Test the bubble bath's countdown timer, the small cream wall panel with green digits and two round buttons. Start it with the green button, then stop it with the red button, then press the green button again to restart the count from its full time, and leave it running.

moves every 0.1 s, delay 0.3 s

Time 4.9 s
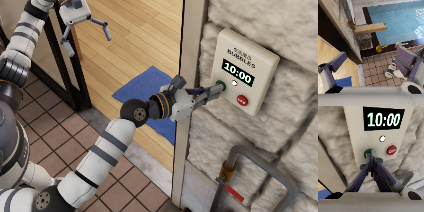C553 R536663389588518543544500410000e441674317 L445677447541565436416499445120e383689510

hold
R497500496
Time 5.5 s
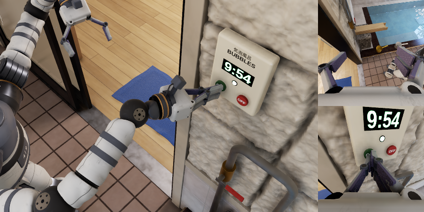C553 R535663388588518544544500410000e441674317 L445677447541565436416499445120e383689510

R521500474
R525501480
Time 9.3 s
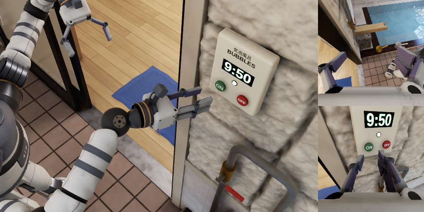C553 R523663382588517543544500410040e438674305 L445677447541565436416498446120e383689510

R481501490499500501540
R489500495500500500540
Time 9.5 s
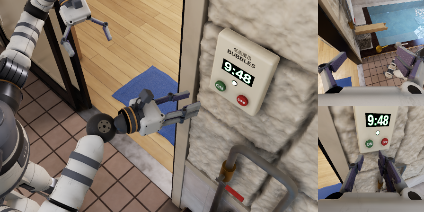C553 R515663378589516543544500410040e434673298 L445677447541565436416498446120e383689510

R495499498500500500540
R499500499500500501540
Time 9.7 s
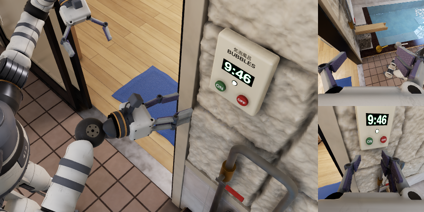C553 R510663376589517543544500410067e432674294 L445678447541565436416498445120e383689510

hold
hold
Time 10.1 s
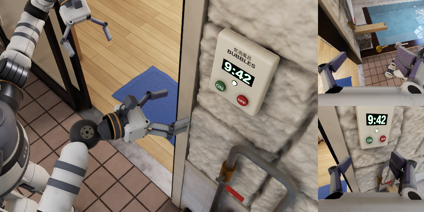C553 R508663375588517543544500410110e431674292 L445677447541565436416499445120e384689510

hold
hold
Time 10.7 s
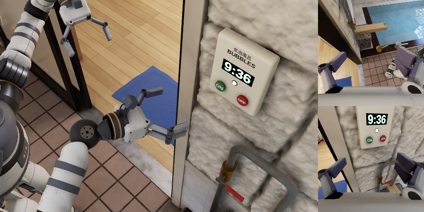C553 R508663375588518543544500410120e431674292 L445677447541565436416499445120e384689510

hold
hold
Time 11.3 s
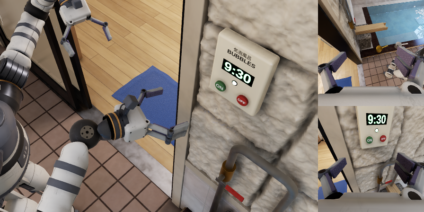C553 R508663375588518543544500410120e431674292 L445677447541565436416499445120e384689510

hold
hold
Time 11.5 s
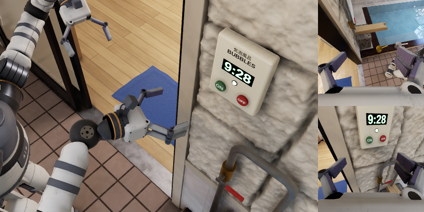C553 R508663375588518543544500410120e431674292 L445677447541565436416499445120e384689510

done
